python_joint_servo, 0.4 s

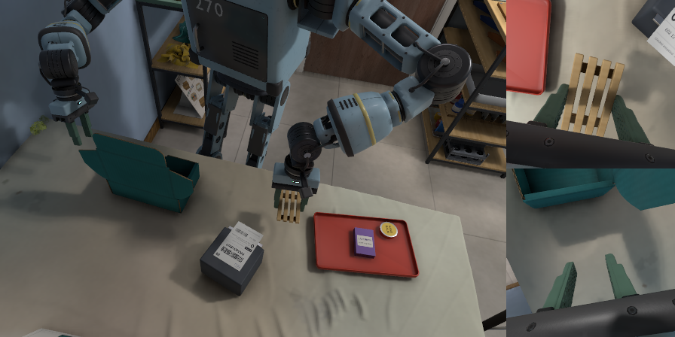R joints 50 40 -49 99 55 -82 -64, 484 -222 132, 20 19 -96, 94 25 25, 40. L joints 89 71 -114 118 59 -60 80, 352 375 103, 14 5 -99, 39 -92 0, 57. Torso joints 508. Base. Camera 866 504 863, -58 -28 -77, -50 86 7
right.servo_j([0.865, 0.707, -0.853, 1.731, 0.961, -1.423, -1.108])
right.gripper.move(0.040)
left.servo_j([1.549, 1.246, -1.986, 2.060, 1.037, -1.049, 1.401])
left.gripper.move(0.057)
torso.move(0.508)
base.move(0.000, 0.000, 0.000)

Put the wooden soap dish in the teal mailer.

right.servo_j([0.865, 0.707, -0.852, 1.732, 0.961, -1.423, -1.108])
left.servo_j([1.550, 0.990, -1.957, 2.085, 1.031, -1.154, 1.588])
left.gripper.move(0.047)
